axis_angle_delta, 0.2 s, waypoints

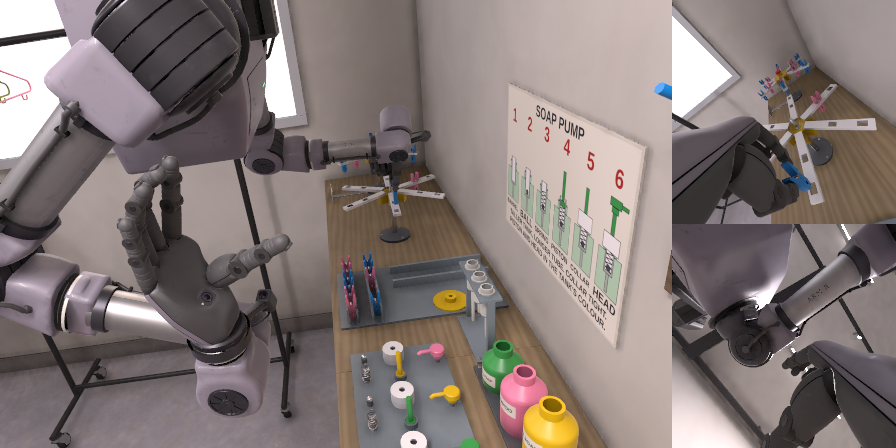R 71 -301 586, 60 -28 75, -75 12 65, 96, tips 15 -12 123, 26 105 124, 5 106 125, -16 106 122, -40 102 103. L 321 541 241, -1 -1 -100, 20 -98 1, 10, tips 15 -29 124, 22 -62 126, 5 -45 63, -12 -43 55, -28 -40 50. Base. Camera 177 -692 747, -2 90 -44, 99 -5 -14

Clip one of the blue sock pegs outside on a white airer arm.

right position: -0.1 0.0 0.0; rotation: 0.72 -0.27 -0.64 0.3; thumb: 0.0 0.0 0.0; index: 0.0 0.0 0.0; middle: 0.0 0.0 0.0; ring: 0.0 0.0 0.0
left position: 0.0 0.2 -0.9; rotation: 0.08 -0.11 0.99 1.2; gripper: 0.0; thumb: 0.3 -1.2 -0.4; index: -0.1 1.3 -0.4; middle: 0.0 0.0 0.0; ring: 0.0 0.0 0.0; little: 0.0 0.1 0.1
base: 0.0 0.0 0.0
